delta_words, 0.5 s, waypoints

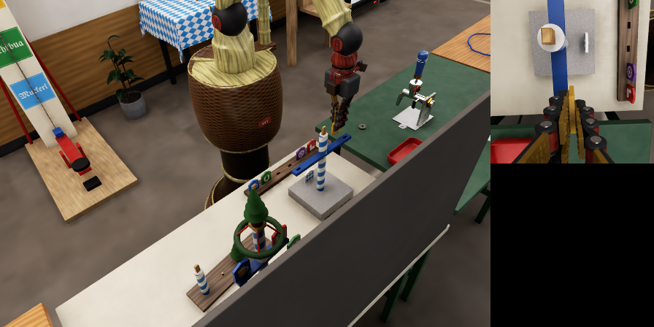R 214 735 913, -2 100 1, -63 -1 78, 5. Base. Camera 1012, -7 69 72, 99 10 0

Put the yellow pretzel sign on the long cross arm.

R right 4 up 2 near 3 tipaway 0 close 5 B500500500
